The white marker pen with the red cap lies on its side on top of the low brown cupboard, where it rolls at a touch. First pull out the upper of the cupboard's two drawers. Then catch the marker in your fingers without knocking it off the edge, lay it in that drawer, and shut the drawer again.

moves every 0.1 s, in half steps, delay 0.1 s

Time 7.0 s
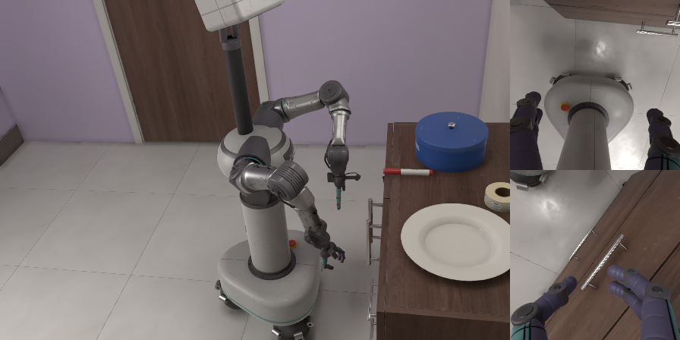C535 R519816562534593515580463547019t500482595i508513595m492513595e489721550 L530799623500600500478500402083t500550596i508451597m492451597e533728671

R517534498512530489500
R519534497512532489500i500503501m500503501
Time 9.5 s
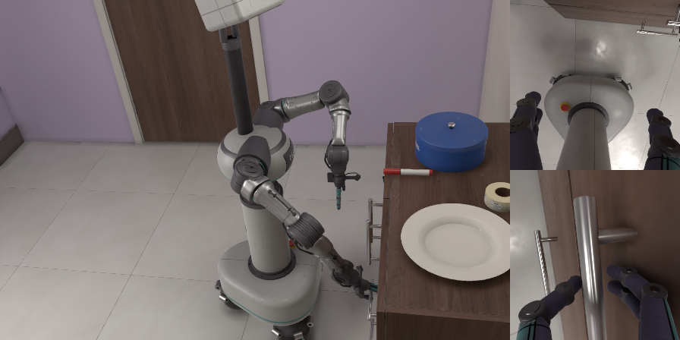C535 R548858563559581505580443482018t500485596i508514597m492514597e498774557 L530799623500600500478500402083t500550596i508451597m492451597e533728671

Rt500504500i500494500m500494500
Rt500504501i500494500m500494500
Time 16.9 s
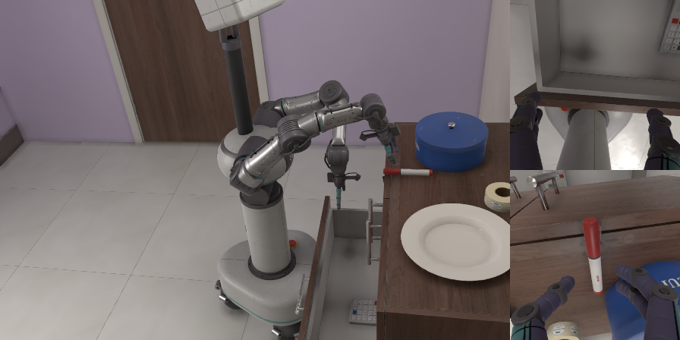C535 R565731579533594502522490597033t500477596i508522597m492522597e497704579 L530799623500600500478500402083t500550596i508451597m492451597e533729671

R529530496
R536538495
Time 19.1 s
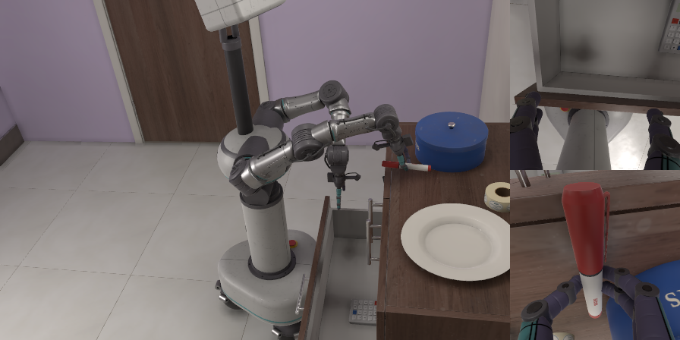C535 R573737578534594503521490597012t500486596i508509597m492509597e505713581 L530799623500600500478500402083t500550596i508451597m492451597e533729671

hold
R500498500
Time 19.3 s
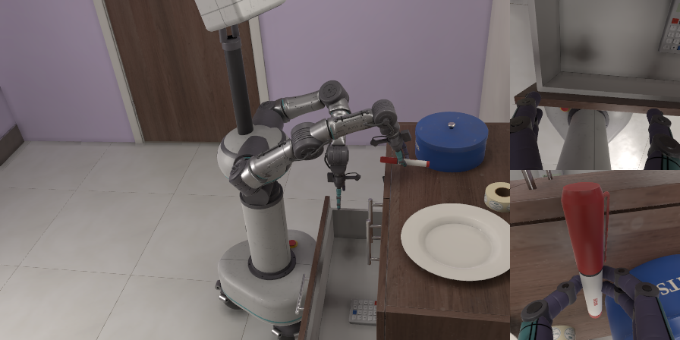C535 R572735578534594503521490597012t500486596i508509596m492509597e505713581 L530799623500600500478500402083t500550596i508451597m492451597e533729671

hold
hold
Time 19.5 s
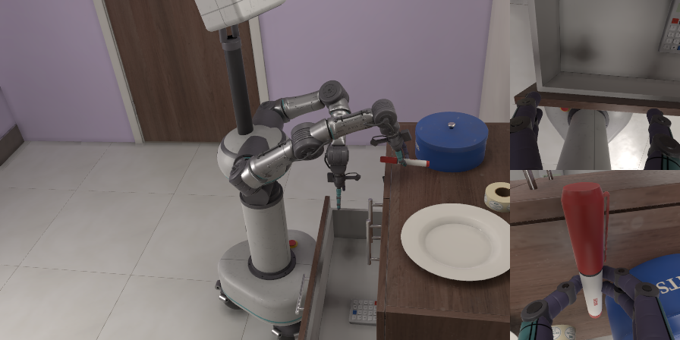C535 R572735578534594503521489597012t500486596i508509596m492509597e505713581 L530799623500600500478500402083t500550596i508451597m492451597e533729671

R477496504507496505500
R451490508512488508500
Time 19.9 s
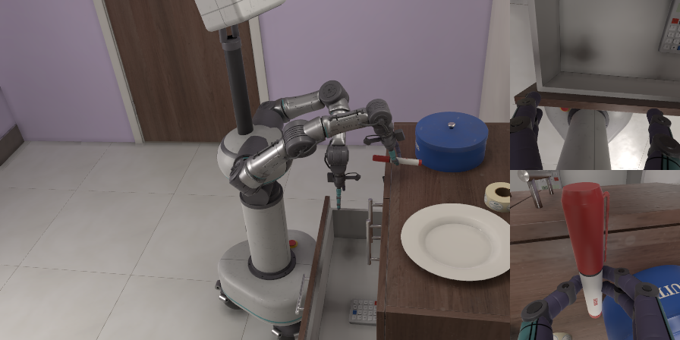C535 R563734580528595513514482597012t500486596i508509597m492509597e497706576 L530799623500600500478500402083t500550596i508451597m492451597e533729671

R414494517525478513500
R411504517523476511500
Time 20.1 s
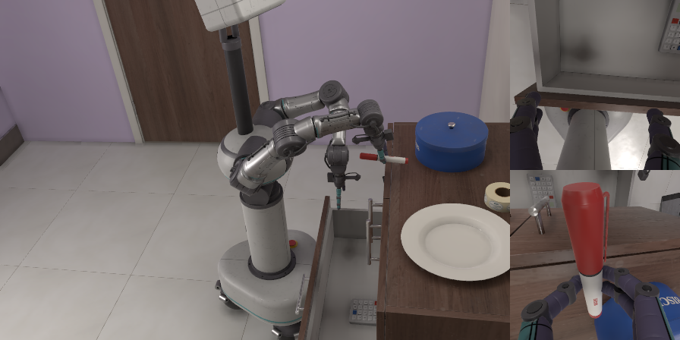C535 R556733581523595522509476597012t500486596i508509596m492509597e493704573 L530799623500600500478500402083t500550596i508451597m492451597e533729671

R414522517521472508500
R420544518520470504500
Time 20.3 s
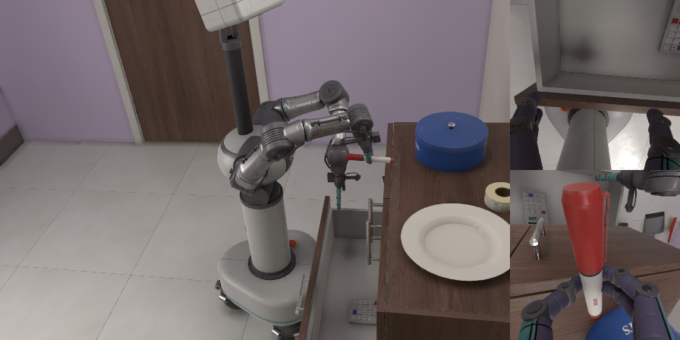C535 R544735584516593534499466594012t500486596i508509596m492509597e482701564 L530799623500600500478500402083t500550596i508451597m492451597e533729671

R434568516514470498500
R449584515506470492500
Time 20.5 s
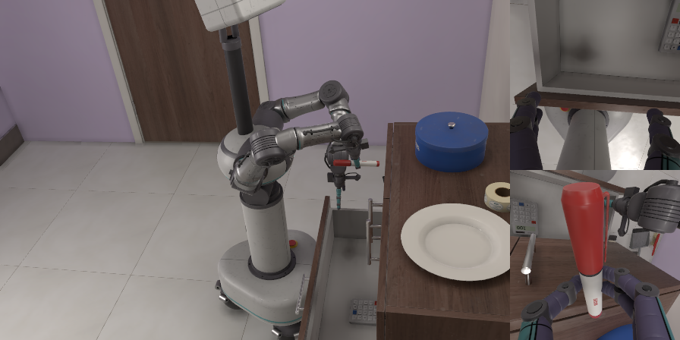C535 R536742586512590541488460591012t500486596i508509596m492509597e476702558 L530799623500600500478500402083t500550596i508451597m492451597e533729671

R465596512502474487500
R481602509500478484500
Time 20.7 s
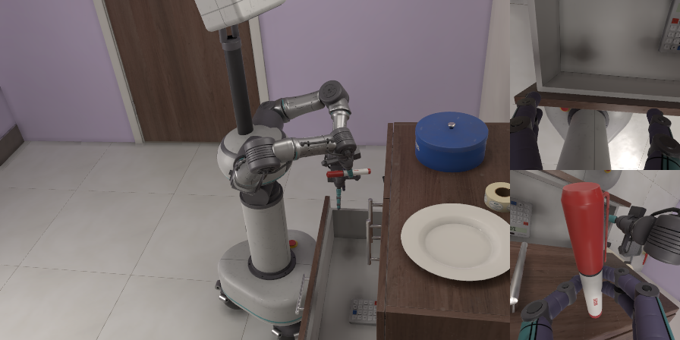C535 R533750587512590543479460589012t500486596i508509596m492509597e474704556 L530799623500600500478500402083t500550596i508451597m492451597e533729671

R493604507497480481500
R498604504496482480500
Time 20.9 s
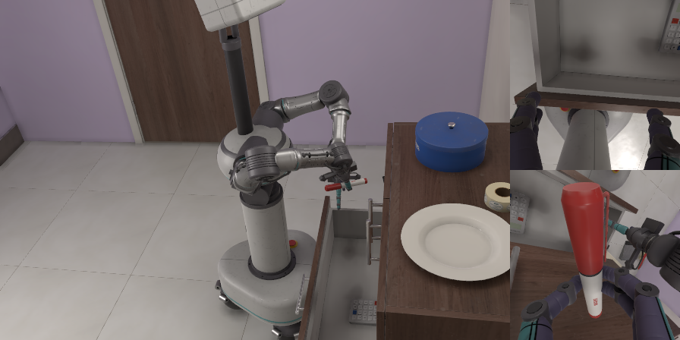C535 R531761588514589544469462587012t500486596i508509596m492509597e474707552 L530799623500600500478500402083t500550596i508451597m492451597e533729671

R501604504494484478500
R504604504494486478500
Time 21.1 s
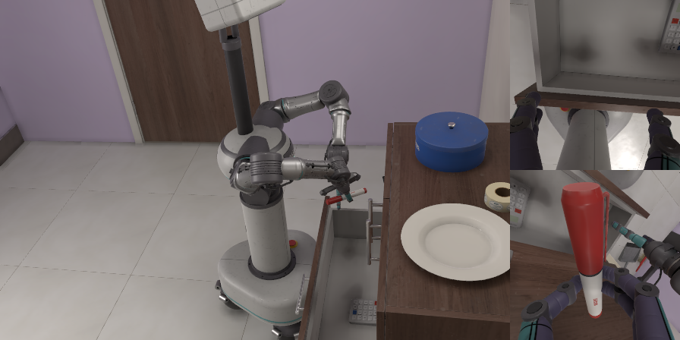C535 R531773588518588543460466585012t500486596i508509596m492509597e476711550 L530799623500600500478500402083t500550596i508451597m492451597e533729671

R504602504494486478500t500513495m500489495
R503602503496484477500
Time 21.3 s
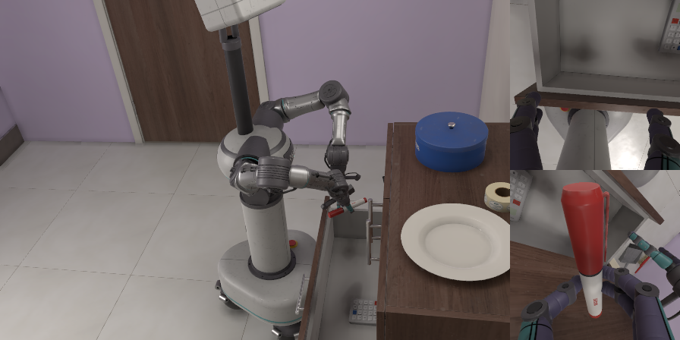C535 R532787589524587542451473583012t500486596i508509596m492509597e483716549 L530799623500600500478500402083t500550596i508451597m492451597e533728671

R503604503496484477500m500490496
R504604504494486478500t500512495
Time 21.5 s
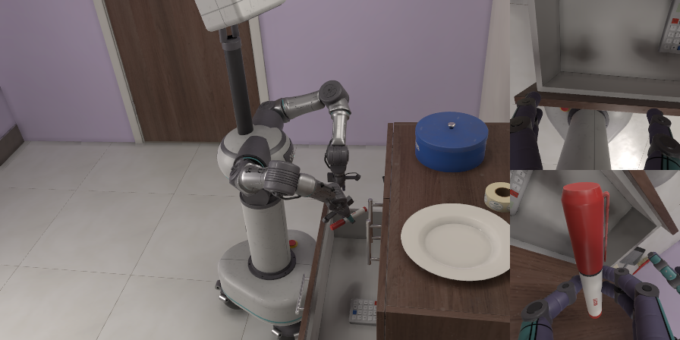C535 R532799589529586543444479580012t500486596i508509596m492508597e489721549 L530799623500600500478500402083t500550596i508451597m492451597e533729671

R504604504494486478500t500513495m500489496
R504604504496484480500t500515494i500489496m500488495
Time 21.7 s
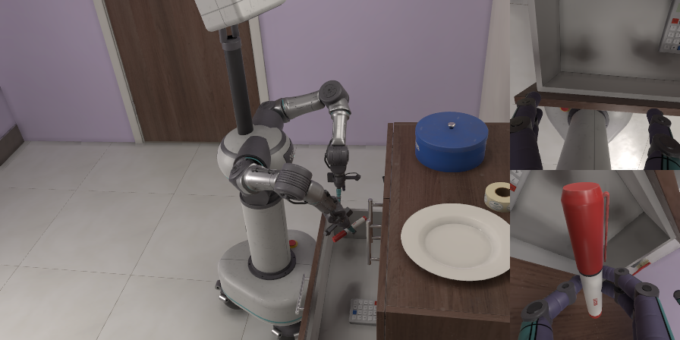C535 R532808590532584543439484578012t500486596i508509596m492508597e493724551 L530799623500600500478500402083t500550596i508451597m492451597e533728671

R507602507492486485500t500513494i500490496m500489495
R511600509488488489500t500512495i500491496m500490495
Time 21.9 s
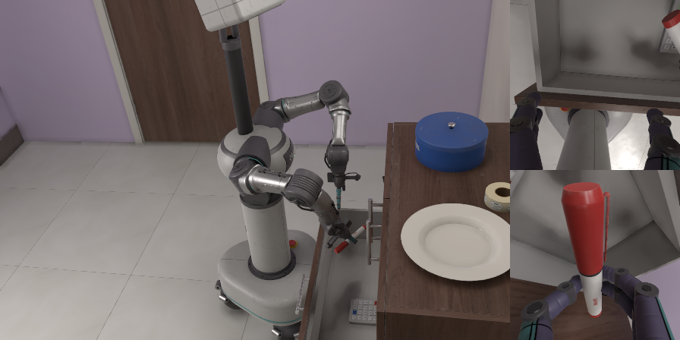C535 R533822590536583543433491574011t500486596i508509597m492508597e503736556 L530799623500600500478500402083t500550596i508451597m492451597e533728671

R518600514483488499500
R523598520478490509500t500513495
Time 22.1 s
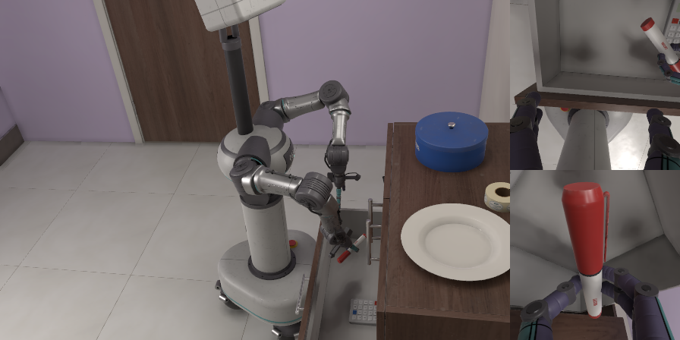C535 R534831591536584540430496571011t500485596i508509597m492508597e506740559 L530799623500600500478500402083t500550596i508451597m492451597e533728671

R525594526476492516500t500515494i500490496m500489495
R527590524476494518500t500517493i500488495m500487495
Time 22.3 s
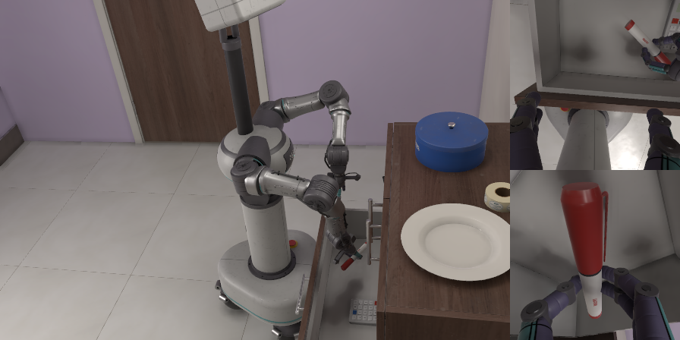C535 R537842594530589534427498569011t500485596i508508596m492508596e511748566 L530799623500600500478500402083t500550596i508451597m492451597e533728671

R522582518482496513500t500517492m500487494
R513572512490498506500
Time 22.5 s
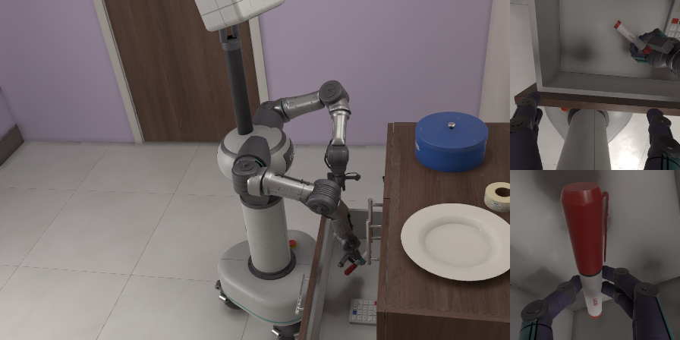C535 R540854597523594526426499567011t500486596i508509597m492508597e513762574 L530799623500600500478500402083t500550596i508451597m492451597e533728671

R507562505494500502500t500512496i500491497m500490496
R501554499
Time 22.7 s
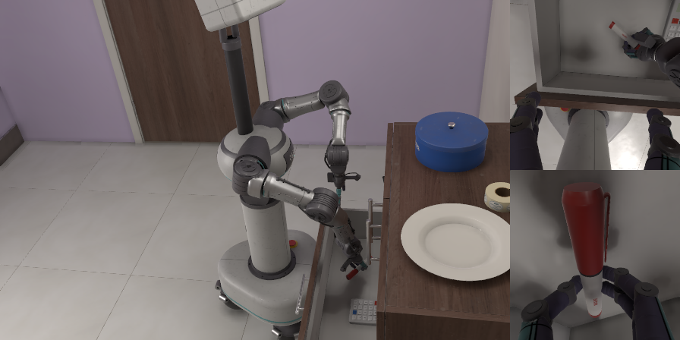C535 R540860598521594525425499567011t500486596i508509597m492508597e512767575 L530799623500600500478500402083t500550596i508451597m492451597e533728671

R500542497i500491496
R500530497t500509497i500493497m500492497
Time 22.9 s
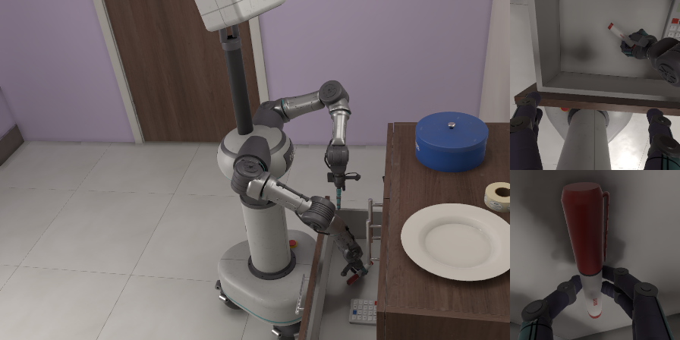C535 R540865598521595524426500567012t500485596i508509597m492508597e509774575 L530799623500600500478500402083t500550596i508451597m492451597e533728671

R500516497t500503499i500498499m500497499
Rt500500499i500501500m500501500
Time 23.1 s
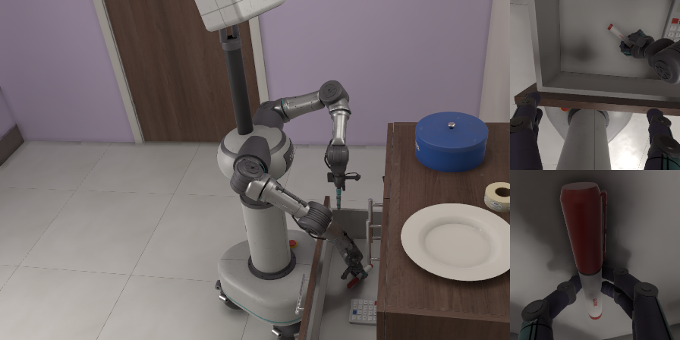C535 R540868597522595524426500567012t500485597i508509597m492508597e505780575 L530799623500600500478500402083t500550596i508451597m492451597e533729671

hold
Rt500500499i500501500m500501500
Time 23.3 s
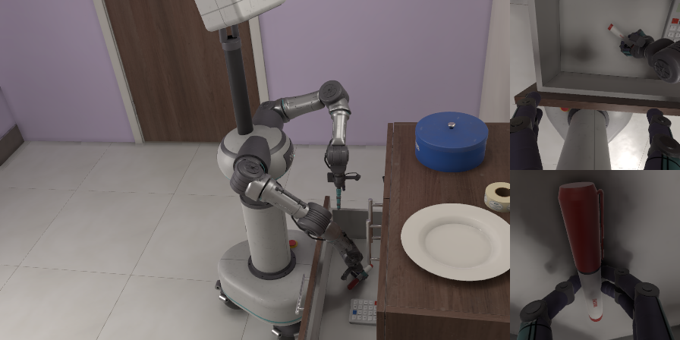C535 R541868597522595524426500567014t500483596i508509597m492509597e505780575 L530799623500600500478500402083t500550596i508451597m492451597e533729671

Ri500502500m500501500
Rt500498500i500504500m500503500
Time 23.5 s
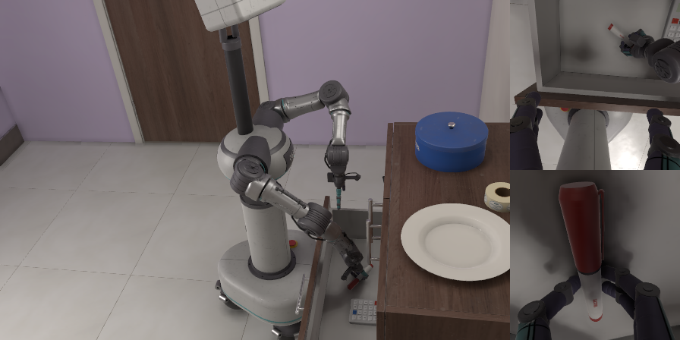C535 R541868597522595524426500567015t500483596i508510597m492510597e505780575 L530799623500600500478500402083t500550596i508451597m492451597e533729671

Rt500493500i500511500m500509500
Ri500512500
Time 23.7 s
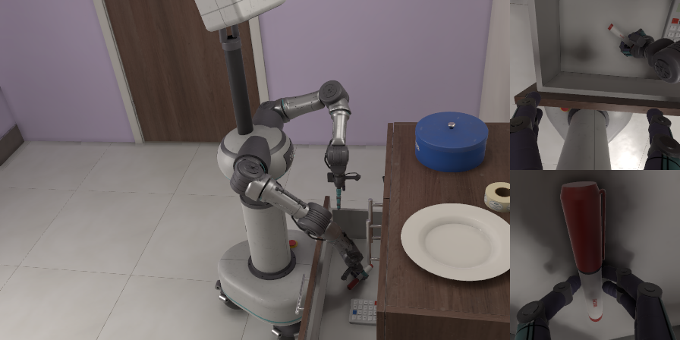C535 R541868597522595524426500567020t500481596i508513596m492513597e505780575 L530799623500600500478500402083t500550596i508451597m492451597e533729671

Rt500497500i500512500
Rt500501500
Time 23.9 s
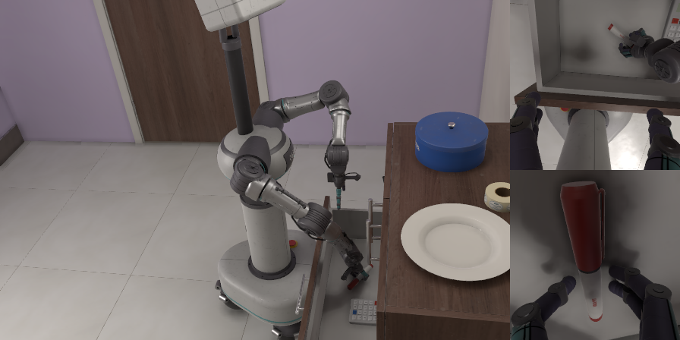C535 R541868597522595524426500567029t500478596i508518596m492517597e505780575 L530799623500600500478500402083t500550596i508451597m492451597e533729671

Ri500505500
R500500500t500502500i500499500
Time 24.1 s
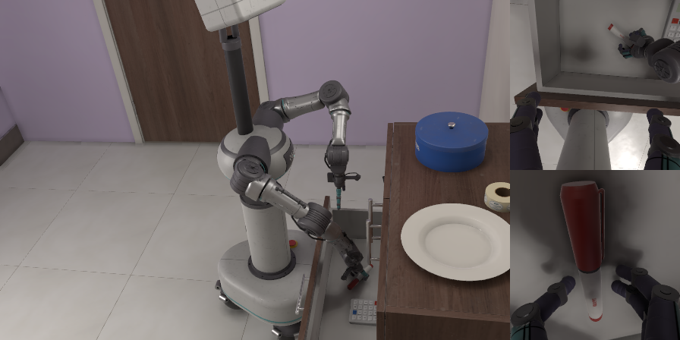C535 R541868597522595524426500567031t500479596i508524596m492519597e505780575 L530799623500600500478500402083t500550596i508451597m492451597e533729671

Ri500496500
hold
R500496500i500495501
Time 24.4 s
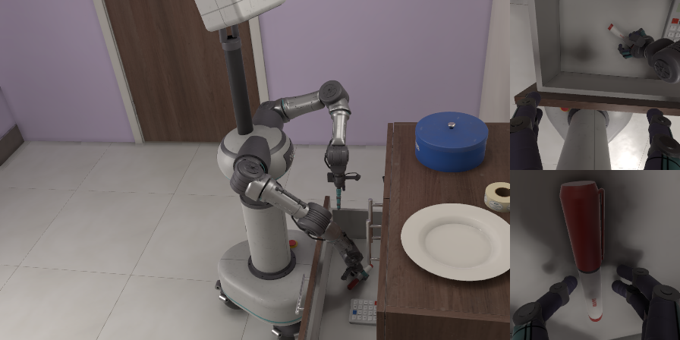C535 R541868597522595524426500567030t500480596i508523596m492519597e505780575 L530799623500600500478500402083t500550596i508451597m492451597e533729671

R501472501
R499442501t500502500i500499500m500498500
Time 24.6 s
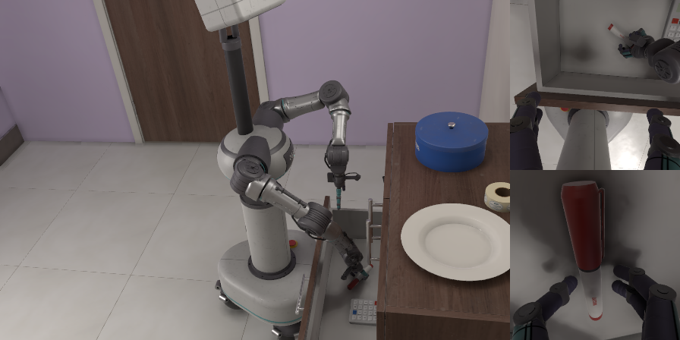C535 R541866597522595524426500567028t500480596i508519597m492519597e507776575 L530799623500600500478500402083t500550596i508451597m492451597e533729671

R491418492502498493500t500505500i500497500m500495500
R483402483505496488500i500494500m500495500e538378509
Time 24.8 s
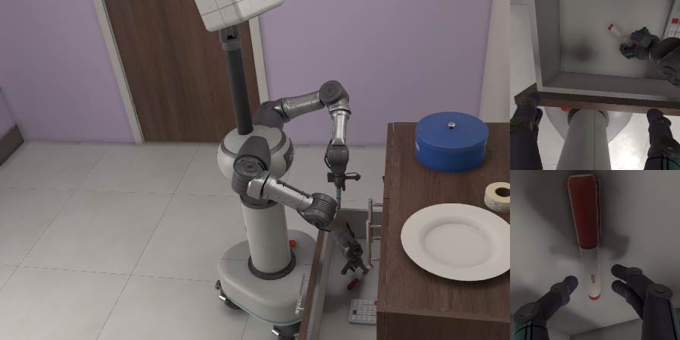C535 R540857597524594525425501566025t500481596i508519597m492517597e513765577 L530799623500600500478500402083t500550596i508451597m492451597e533729671

R474398470505494482500t500505500m500494500e519388497
R468400464506492476500t500505500i500494500m500494500
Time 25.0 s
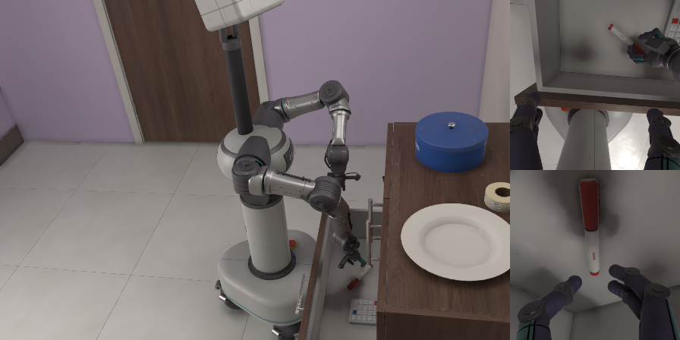C535 R538848595528592527424504565020t500484596i508516597m492515597e515758577 L530799623500600500478500402083t500550596i508451597m492451597e533728671

R465402464507492475500t500505500i500494500m500494500
R458406465509494474500t500505500i500494500m500494500
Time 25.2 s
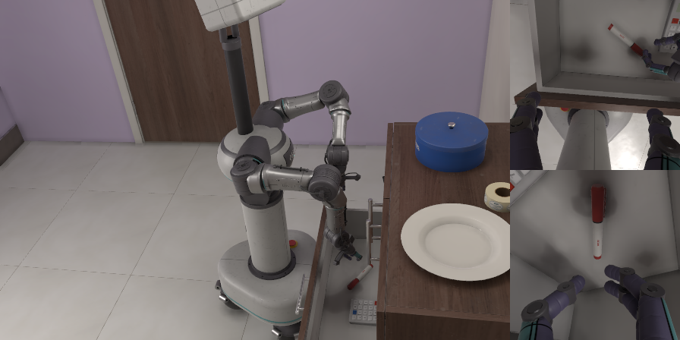C535 R535837590536589530423510563014t500487596i508513597m492511597e515746576 L530799623500600500478500402083t500550596i508451597m492451597e533728671

R446416463509498471500t500505500i500494500m500494500
R432430459510502469500t500505500i500494500m500494500e460460437
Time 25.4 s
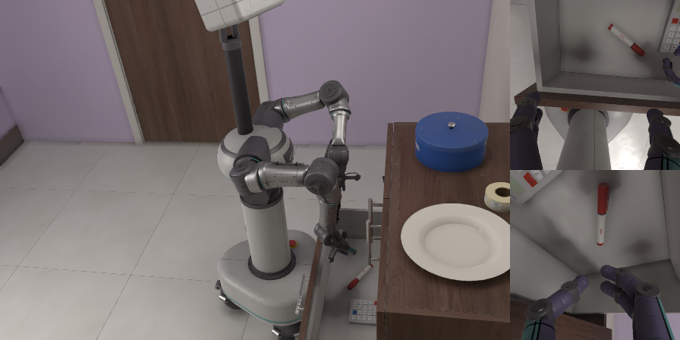C535 R530827586544583533423516562008t500490596i508509597m492508597e513737572 L530799623500600500478500402083t500550596i508451597m492451597e533728671

R416452459510508469500t500505500i500494500m500494500e455496425
R403474460509514471500t500505500i500494499e453524419
